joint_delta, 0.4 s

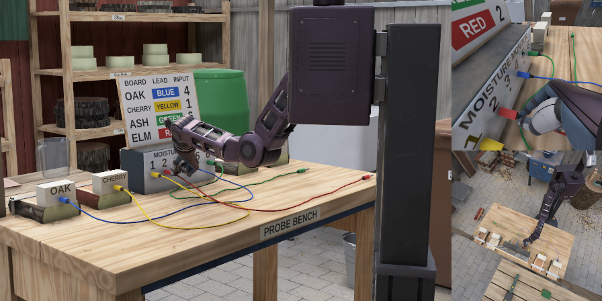R joints 26 12 28 73 -30 -72 112, 514 -487 63, 63 -17 -76, -53 -80 -26, 0, tips 11 33 104, 14 45 106, 5 37 57, -9 34 52, -17 33 47. Torso joints 821. Base. Camera -19 1269 478, 21 -96 -19, -98 -21 0

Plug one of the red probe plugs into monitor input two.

R532515495441494526512500t505525488i506473485m500500497r500500498l500500497 B500500500
